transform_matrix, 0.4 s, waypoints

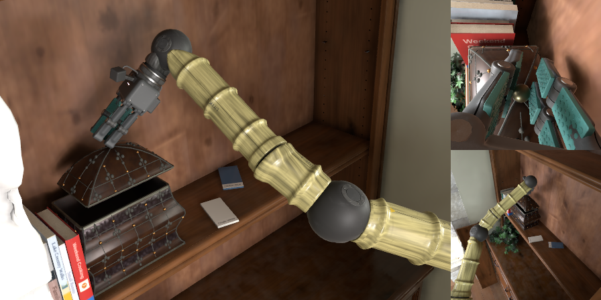R 1019 -359 1620, 66 30 -69, 41 -91 0, 20. Camera 680 649 2121, 7 -87 -48, -100 -5 -6
matrix: 0.627 0.411 0.662 1.019 0.282 -0.912 0.300 -0.359 0.726 -0.002 -0.687 1.620; gripper: 0.020

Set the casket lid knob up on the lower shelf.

matrix: 0.640 0.375 0.671 0.914 0.258 -0.927 0.272 -0.460 0.724 -0.001 -0.690 1.621; gripper: 0.000
